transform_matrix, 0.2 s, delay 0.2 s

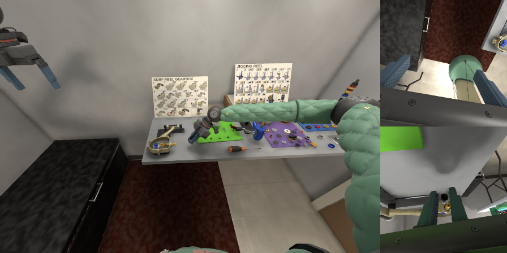R 650 -47 861, -16 64 -76, -97 -24 0, 20. L 603 498 1233, 0 0 -100, 0 -100 0, 110. Base. Head -4 41. Camera 128 -4 1426, 75 -5 -66, -7 -100 0
right matrix: 0.182 -0.971 -0.156 0.650 -0.734 -0.240 0.635 -0.047 -0.654 0.000 -0.756 0.861; gripper: 0.020
left matrix: 1.000 0.000 0.000 0.603 0.000 -1.000 0.000 0.498 0.000 0.000 -1.000 1.233; gripper: 0.110
base: 0.000 0.000 0.000
head: -0.070 0.724

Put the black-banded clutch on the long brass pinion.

right matrix: -0.001 -1.000 0.008 0.629 -0.507 0.007 0.862 0.007 -0.862 -0.003 -0.507 0.856; gripper: 0.000
left matrix: 1.000 0.000 0.000 0.603 0.000 -1.000 0.000 0.499 0.000 0.000 -1.000 1.233
